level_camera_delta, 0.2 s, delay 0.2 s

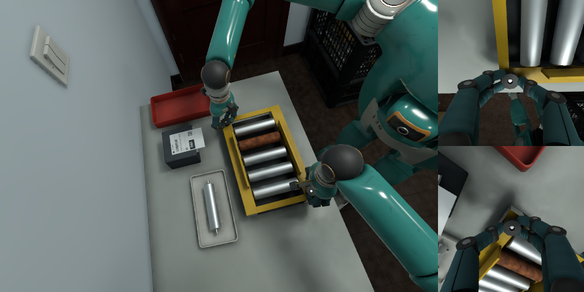R -64 676 397, 1 100 0, 63 0 78, 19, tips 0 -18 145, 12 18 146, -12 17 146. L 183 672 149, 0 100 0, -14 0 99, 19, tips 0 19 145, 12 -17 147, -12 -17 146. Base. Camera 1547, -12 90 41, 99 13 0

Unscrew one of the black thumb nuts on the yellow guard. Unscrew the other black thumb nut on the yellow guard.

R500500503500397500485t500520491i500485495m500484494 L502499499500397499485t500479491i500517494m500515494 B500500500
